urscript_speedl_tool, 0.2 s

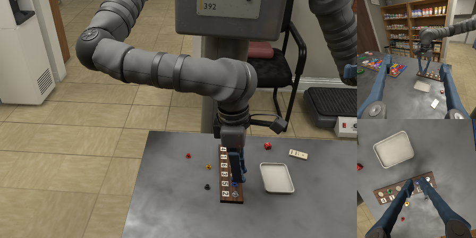R 141 549 527, 16 99 -3, -25 1 -97, 15. L 411 327 578, -94 7 -33, -31 20 93, 124. Camera 600, 0 59 81, 100 1 0

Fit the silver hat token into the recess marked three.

speedl(in_tool([0.010, 0.074, 0.026, 0.00, 0.00, 0.00]), a=5) # right
rq_move(225) # right
speedl(in_tool([0.000, 0.000, 0.000, 0.00, 0.00, 0.00]), a=5) # left
rq_move(0) # left
